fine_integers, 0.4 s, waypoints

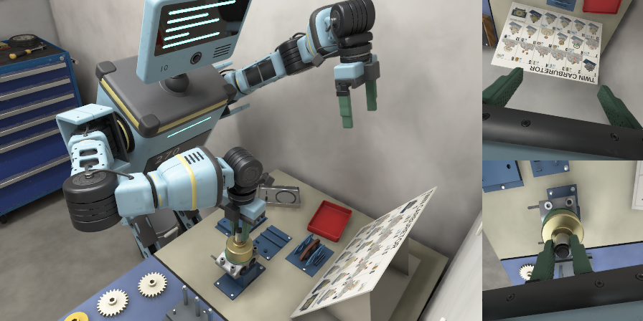R 485 -117 169, 1 0 -100, 100 8 1, 23. L 623 126 472, 32 0 -95, 0 100 0, 110. Base. Camera 894 -598 833, -54 62 -57, 74 67 3
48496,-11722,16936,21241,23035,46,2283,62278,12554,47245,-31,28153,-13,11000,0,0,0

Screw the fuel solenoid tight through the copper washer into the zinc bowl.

48435,-11773,17000,29325,11361,229,0,62181,12512,47306,-27,28149,-8,11000,-1,-54,-3
